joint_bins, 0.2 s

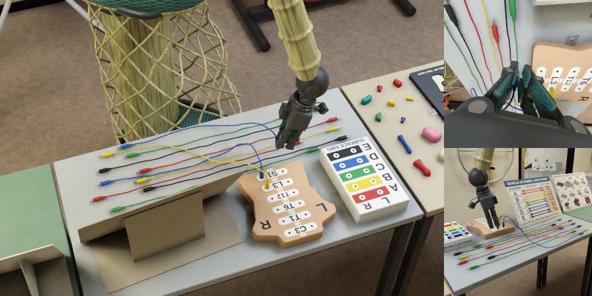R joints 124 15 2 108 142 33 -6, 630 -342 96, -22 -13 -97, 51 -86 0, 11. Torso joints 765. Camera 1132 -1499 1464, -35 57 -74, 86 50 -2

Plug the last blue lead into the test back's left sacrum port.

119 139 135 107 120 155 127 0 128
